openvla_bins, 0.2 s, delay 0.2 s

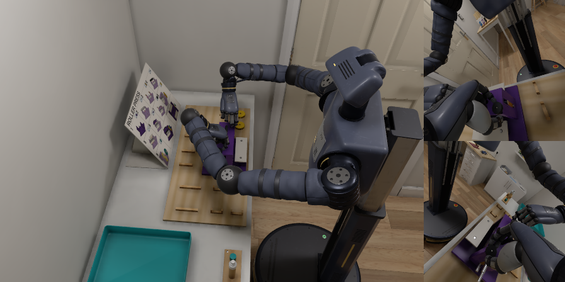R 91 -86 1692, 1 69 73, 6 73 -68, 22, tips 16 26 125, 24 63 126, 6 64 126, -10 40 66, -21 39 59. L 26 34 1579, 0 68 74, -95 22 -20, 17, tips 14 -25 124, 14 -71 126, 6 -44 64, -10 -41 58, -22 -40 52. Base. Camera 2147, 0 -68 -73

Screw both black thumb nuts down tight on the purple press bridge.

128 128 128 129 178 182 13 129 138 125 127 126 127 128 126 127 128 128 127 128 128 126 128 128 128 128 128 128 46 128 128 128 129 128 127 128 128 128 128 128 128 128 128 128 128 128 128
